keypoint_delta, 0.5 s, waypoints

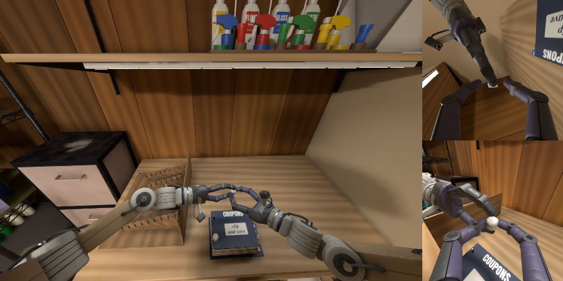R 88 453 347, -66 19 73, 74 2 67, 17, tips 0 -18 146, 0 16 146. L 73 452 350, 97 13 22, -18 97 19, 38, tips 0 28 146, 0 -27 146. Base. Head -2 32. Camera 1503, 0 53 85, 100 0 0

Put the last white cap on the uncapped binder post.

R500500500512500511487500489t500506498i500490497 L444479487500504502502496500t500500500i500499500 B500500500 E501500
